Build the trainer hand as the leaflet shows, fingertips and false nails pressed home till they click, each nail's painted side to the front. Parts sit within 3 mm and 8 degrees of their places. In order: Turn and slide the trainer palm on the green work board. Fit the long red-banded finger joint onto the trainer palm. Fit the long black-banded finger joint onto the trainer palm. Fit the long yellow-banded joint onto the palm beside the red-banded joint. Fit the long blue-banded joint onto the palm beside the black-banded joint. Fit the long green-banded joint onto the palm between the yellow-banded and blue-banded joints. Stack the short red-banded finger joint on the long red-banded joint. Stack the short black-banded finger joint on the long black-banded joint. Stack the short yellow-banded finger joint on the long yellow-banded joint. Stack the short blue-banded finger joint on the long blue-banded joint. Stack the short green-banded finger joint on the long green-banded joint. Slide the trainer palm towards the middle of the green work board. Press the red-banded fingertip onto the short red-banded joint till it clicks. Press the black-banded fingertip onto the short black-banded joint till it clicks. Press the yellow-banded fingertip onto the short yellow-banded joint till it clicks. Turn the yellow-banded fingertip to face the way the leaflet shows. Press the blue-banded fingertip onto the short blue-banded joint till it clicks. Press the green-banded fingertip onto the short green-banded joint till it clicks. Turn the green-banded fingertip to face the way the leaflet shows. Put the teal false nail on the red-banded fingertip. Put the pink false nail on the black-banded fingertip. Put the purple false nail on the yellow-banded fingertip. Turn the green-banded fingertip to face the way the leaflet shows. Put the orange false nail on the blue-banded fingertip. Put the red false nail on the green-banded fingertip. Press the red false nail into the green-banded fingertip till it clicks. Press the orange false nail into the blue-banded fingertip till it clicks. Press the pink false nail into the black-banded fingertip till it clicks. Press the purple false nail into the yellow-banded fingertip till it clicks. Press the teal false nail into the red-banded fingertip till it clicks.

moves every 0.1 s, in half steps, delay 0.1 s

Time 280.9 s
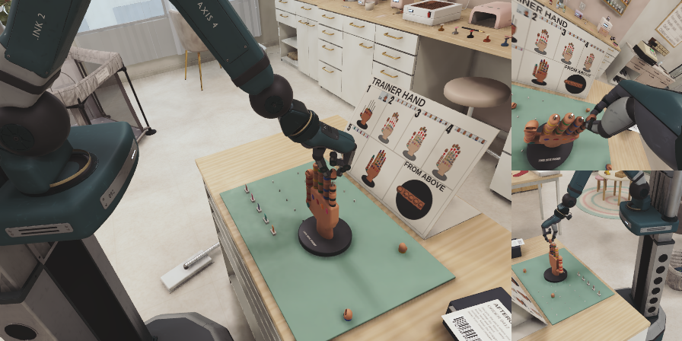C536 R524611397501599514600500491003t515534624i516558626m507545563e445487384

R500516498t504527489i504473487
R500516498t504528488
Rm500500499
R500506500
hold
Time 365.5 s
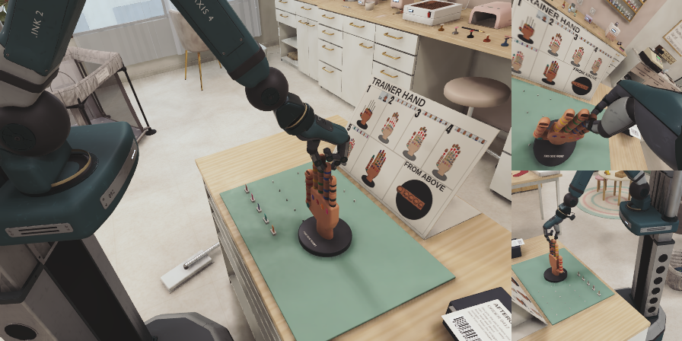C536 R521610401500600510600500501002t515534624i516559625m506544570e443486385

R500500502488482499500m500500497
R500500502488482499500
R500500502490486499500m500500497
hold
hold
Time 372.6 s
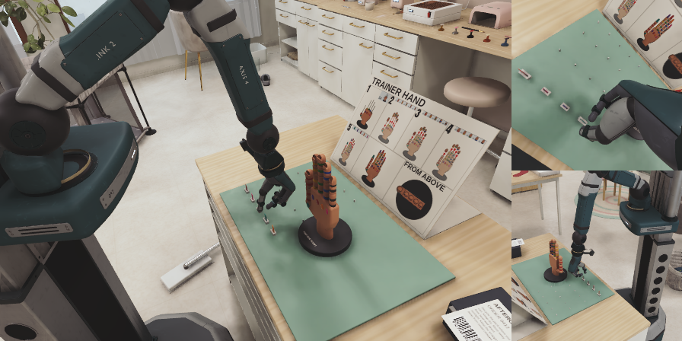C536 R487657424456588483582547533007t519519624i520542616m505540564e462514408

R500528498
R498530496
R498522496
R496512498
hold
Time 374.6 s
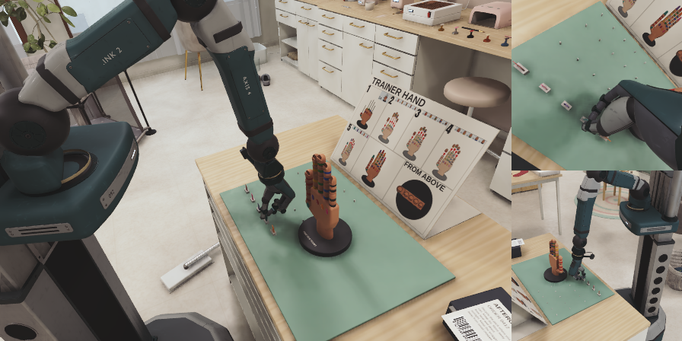C536 R486663423456588483582547533000t519530626i520542616m505540564e465519409

Rt502507499
Rt502507499i500498500
R502496500i500498499
R502488500
R500474500t501508498i499497498
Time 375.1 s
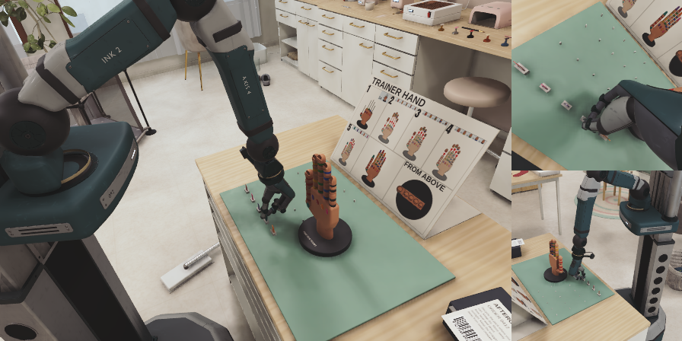C536 R486663423456588483582547533000t520532626i521543617m505540564e464518409

R502458500
R500434500
R502414498500500500500
R510402497500500498500t500508498i501498498
R518398496500500498500t500509498
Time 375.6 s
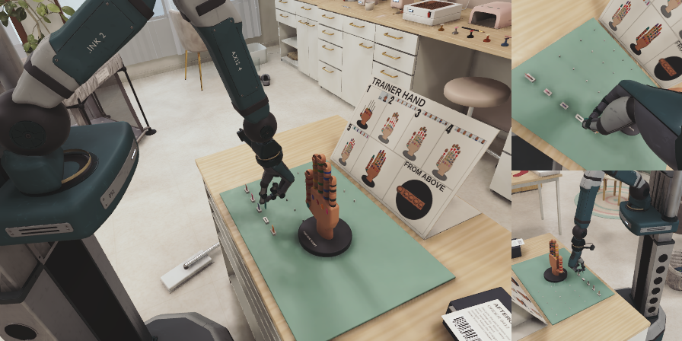C536 R487644423457589484583546533000t520532626i519543617m505540563e456503405

R532402493502500496500t501509498i501496498
R547408492501500492500i500496498
R565422488503500490500t502509498i500497499
R579434485503498488500i500496498
R581448485503498486500
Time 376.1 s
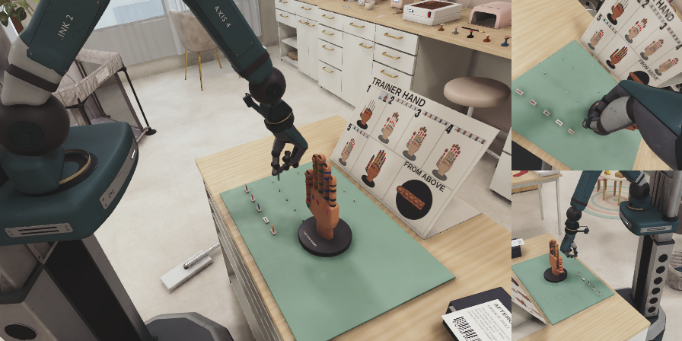C536 R501622421465592485586538534000t521534626i520544617m505540564e447492398

R575458485501498486500
R557474489501498490500
R537488491501498492500
R520498494
R506500497500500498500
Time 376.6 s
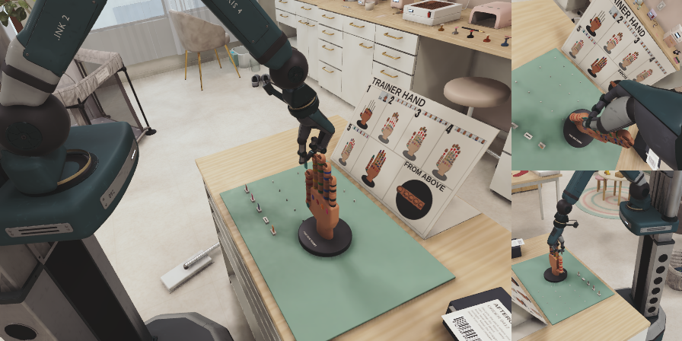C536 R514616419473595485588531535000t521534626i520544617m505540564e448492395

R500500500
hold
hold
R500506502496490500500
R500512504494482501500
R502516504496486500500
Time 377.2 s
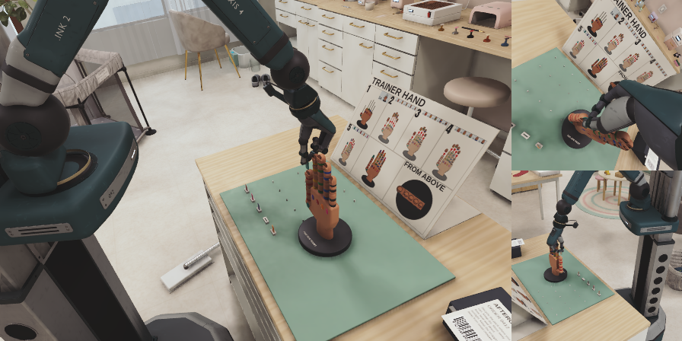C536 R515617419474595482586532540000t521534626i520544617m505540564e449493396

R504516504
R504518502
R502518500
hold
R500504498
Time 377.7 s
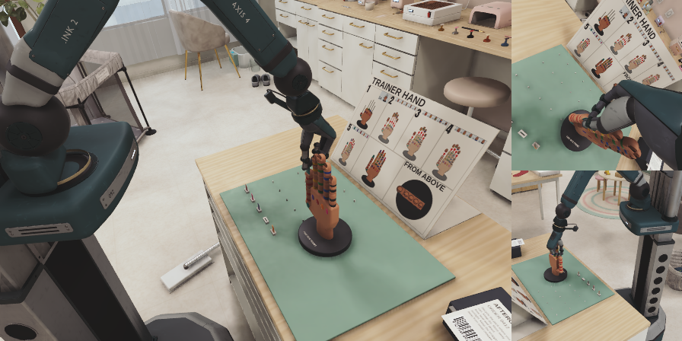C536 R515621419474595481585532542000t521533626i520544617m505540564e452495397

hold
hold
Rt502498500i500498500
Rt505498500
Rt506498499
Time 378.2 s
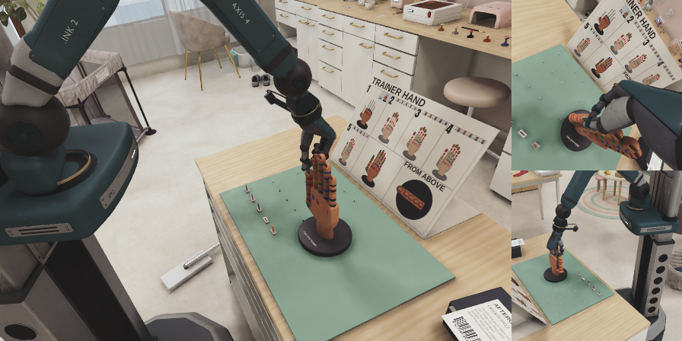C536 R515621419474595481585532542000t522531626i520543617m505540564e452495397

Rt506498499
hold
R500500500t500497500i500501501
Rt496496500
Rt495495500i500502501
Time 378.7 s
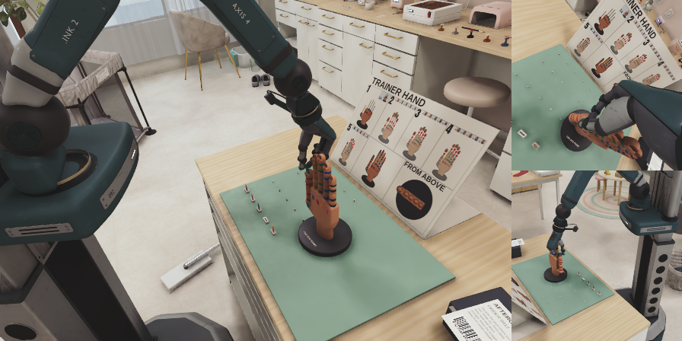C536 R515622419474595481585532542000t526527626i520543618m505540564e452495397

Rt496495500i500501500
Rt497495500
Rt497495500
Rt498495500
R500498500t498496500
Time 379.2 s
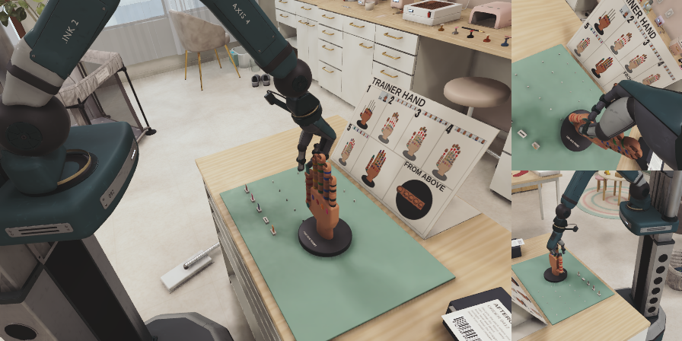C536 R515622419474595481585532542007t521520626i520544618m505540564e452495397

R500486502
R496476504
R479478516500502504500
R462492527503504506500
R447518539503506508500
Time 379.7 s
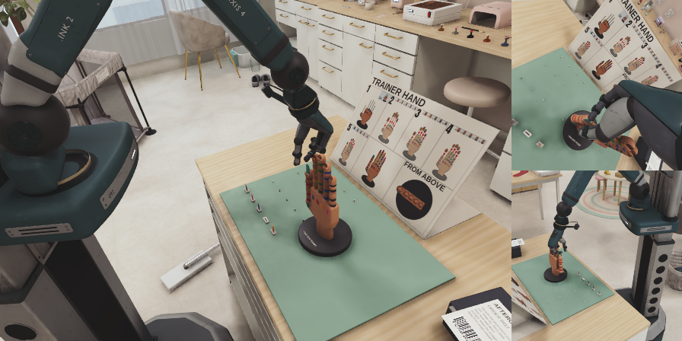C536 R511618422472594482585533541009t520518626i520544618m505540564e448492397

R442538545503506510500
R440556546503506510500
R440566546503506510500
R440572544501506510500
R444574543501504508500
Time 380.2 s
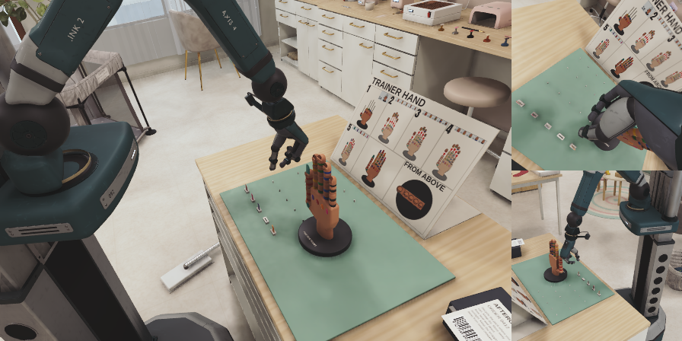C536 R496632433463592485584540537009t520517626i520544618m505540564e450498406

R444574543501504508500
R446574543501504508500
R445574541501502506500
R449570539501502506500
R459558532500502504500
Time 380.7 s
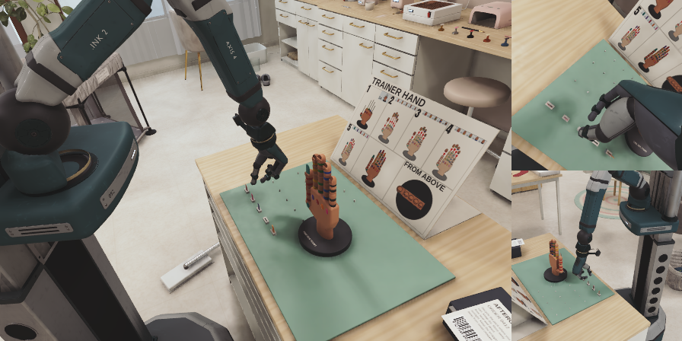C536 R482651444457589486582545535009t520517626i520544618m505540564e454510419

R470546523500502504500
R483526512
hold
hold
hold
hold
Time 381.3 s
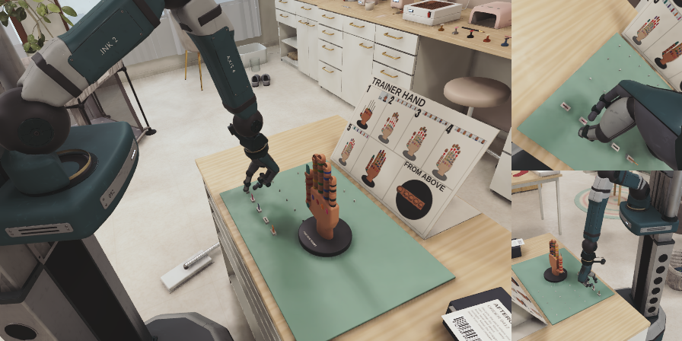C536 R478657447455588486582547534009t520517626i520544618m505540564e455515423

R502514500
R502528500
R500532498
R496524496
R496512498
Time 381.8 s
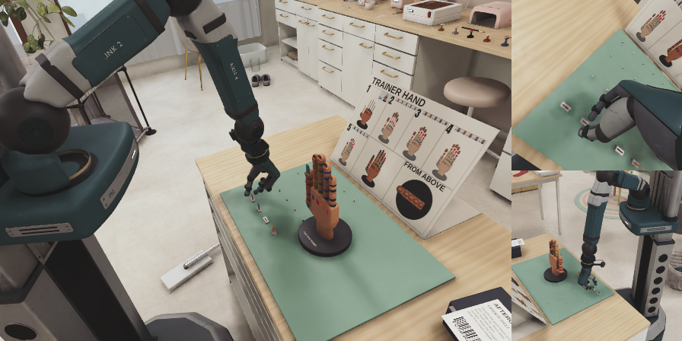C536 R477663447455588486581547534009t520517626i520544618m505540564e457520424

hold
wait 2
Rt498505500i500498498
Rt498504501
hold
Rt500504500
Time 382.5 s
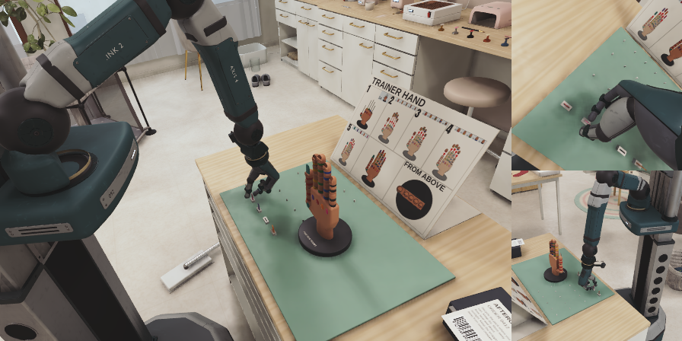C536 R477663447455588486582547534005t518521626i520542616m505540564e457520424

Rt500507500
Rt500507500
Rt500506500
Rt501507499
Rt501508499
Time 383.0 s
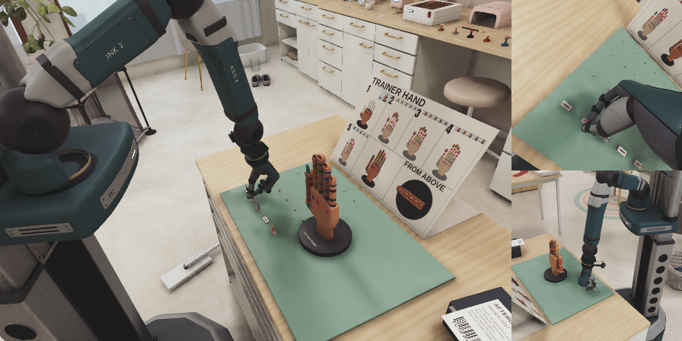C536 R477663447455588486582547534000t518528626i520542616m505540564e457520424

Rt501509498
Rt502509498i500499499
Ri500498499
Ri499497499
hold
Ri499497498
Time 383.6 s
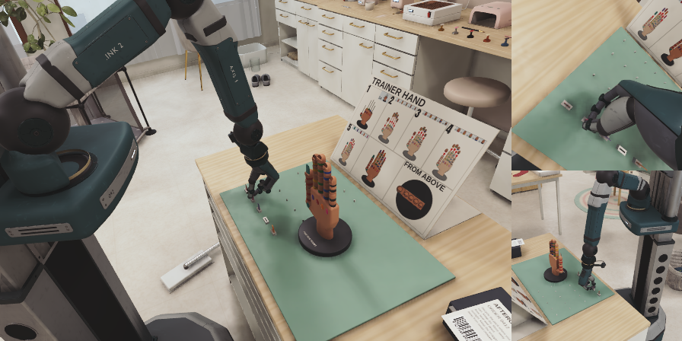C536 R477663447455588486582547534000t519531626i520542617m505540564e457520424

R502496500
R502488500
R502472500
R504456496
R508442479500502498500
